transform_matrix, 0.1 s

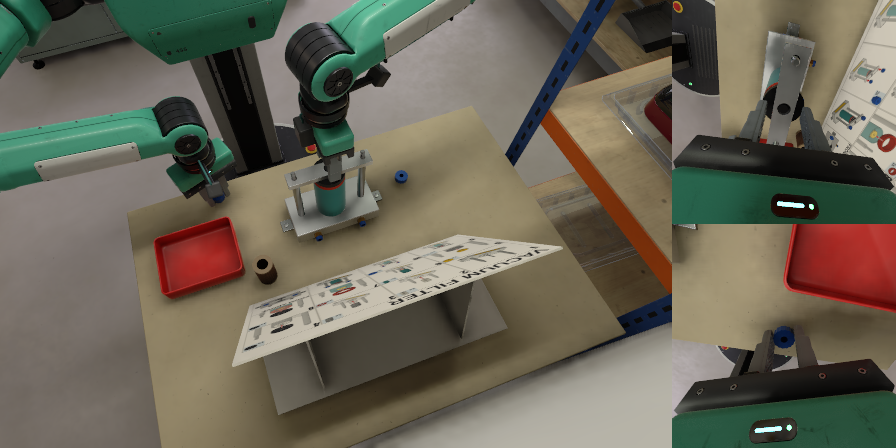R 391 -101 30, 0 0 -100, 36 -93 0, 26. L 494 108 172, 0 0 -100, 100 2 0, 44. Base. Camera 888 -3 745, -44 13 -89, 34 94 -3
right matrix: 0.934 0.357 0.002 0.391 0.357 -0.934 -0.004 -0.101 0.001 0.004 -1.000 0.030; gripper: 0.026
left matrix: -0.024 1.000 0.004 0.494 1.000 0.024 -0.002 0.108 -0.002 0.004 -1.000 0.172; gripper: 0.044
base: 0.000 0.000 0.000

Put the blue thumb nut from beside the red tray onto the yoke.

right matrix: 0.912 0.409 0.002 0.400 0.409 -0.912 -0.003 -0.089 0.001 0.003 -1.000 0.062; gripper: 0.000
left matrix: -0.192 0.981 0.003 0.491 0.981 0.192 -0.001 0.118 -0.001 0.003 -1.000 0.196; gripper: 0.042
